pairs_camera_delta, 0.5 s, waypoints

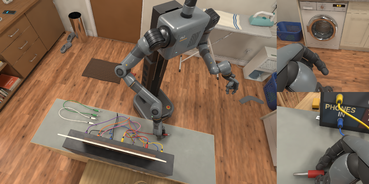R 182 306 1069, 46 52 72, -36 85 -38, 1, tips 15 34 123, 24 57 125, 6 45 63, -13 42 57. L 684 1 1106, -5 91 41, -96 6 -26, 12, tips 17 -27 123, 25 -66 125, 6 -44 75, -13 -40 67. Base. Camera 1076, 5 -52 -85

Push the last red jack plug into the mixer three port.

R: position x=-9 y=-19 z=-28 rotation rx=-0.4 ry=+2.3 rz=+4.6 grip=-1 thumb thumb_x=+3 thumb_y=+6 thumb_z=-2 index index_x=+0 index_y=-6 index_z=-3 middle middle_x=+0 middle_y=+0 middle_z=+0 ring ring_x=+0 ring_y=+1 ring_z=+0 | L: position x=+0 y=+0 z=+0 thumb thumb_x=+0 thumb_y=+1 thumb_z=+0 index index_x=+0 index_y=+0 index_z=+0 middle middle_x=+0 middle_y=+0 middle_z=-1 ring ring_x=+0 ring_y=+0 ring_z=+0
